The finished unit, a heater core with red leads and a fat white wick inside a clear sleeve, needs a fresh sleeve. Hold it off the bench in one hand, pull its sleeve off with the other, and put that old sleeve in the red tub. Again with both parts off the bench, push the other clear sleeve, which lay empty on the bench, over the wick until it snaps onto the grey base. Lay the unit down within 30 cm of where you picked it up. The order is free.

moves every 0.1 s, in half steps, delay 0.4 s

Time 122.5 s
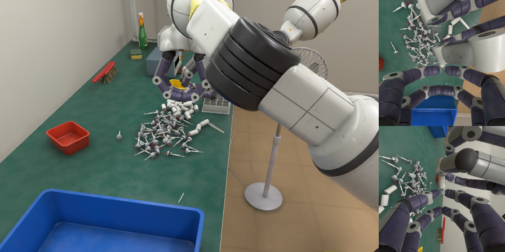C534 R499619491408534480466406499012t529482734i529520733m471510734r471491734e671534551 L496619462496598479599500484012t530519711i529482711m471490710r471510710e526550366

Ri497464482 L501498511
Ri497464482 L501500511
Rt500524489i497463482 L503500510t499491495i501513493m500511494r500489494
Ri497463482 L502500508t499489493i501516491m500513492r500486492
Ri497464482 L501500506i501517491m500514492r500485491
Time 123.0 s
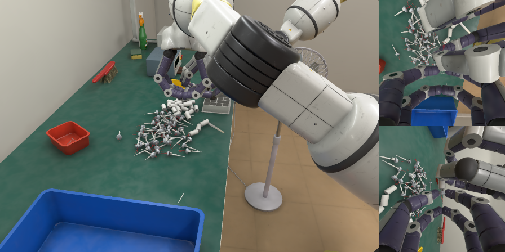C534 R499619491408534480466406499012t530482734i529520733m471510734r471491734e671534551 L496619465496598479599500484012t530519711i529482711m471490710r471510710e526550368

Ri497464482 Li501517491
Ri497464482 Lt500492495i501512494m500510495r500490495
Ri497464482 L500500500t500490494i501515492m500512493r500488493
Rt500518492i498472487m500474486r500527486 Lt500488493i501518490m500516491r500484491e504494503
Rt500506498i499490497m500491496r500509496 Lt500486491i501521488m500518489r500482489
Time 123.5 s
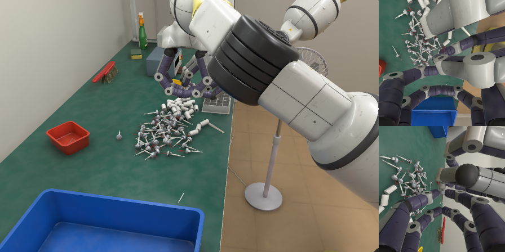C534 R499619491408534480466406499012t530482734i529520733m471510734r471491734e671534551 L497619467496598479599500484012t529519711i529482711m471490709r471509710e527551371

Rt500499500i500501500m500501500r500499500 Lt500487492i501520489m500517490r500483490
Rt500497500i500503500m500503500r500497500 Lt501489494i501516492m500513493r500487493
Rt500496500i500505500m500504500r500495500 Lt501492495i501512494m500510495r500490495
Rt500492500i500509500m500512500r500486500
Rm500512501 Lt500492495
Rt500499500i500502501
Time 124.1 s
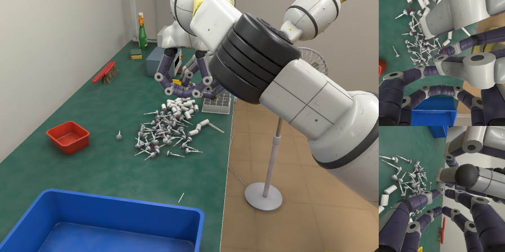C534 R499619491408534480466406499015t530480735i529520734m471511734r471490734e671534551 L497619467496598479599500483012t529519711i529482711m471490709r471509710e528550371

Ri500497500m500504500
Ri500496500r500498500
Ri500498500
hold
hold
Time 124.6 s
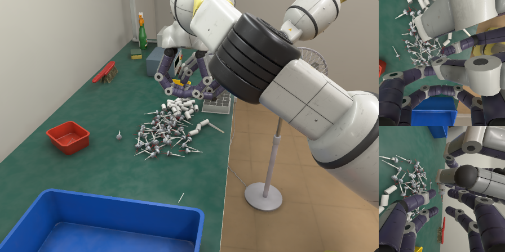C534 R499619491408534480466406499032t530472735i529529734m471524735r471476734e671534551 L497619467496598479599500484012t530519711i529482711m471490710r471510710e528550371

R501500502
R503498505
R505498506
R505498506
R503500505
hold
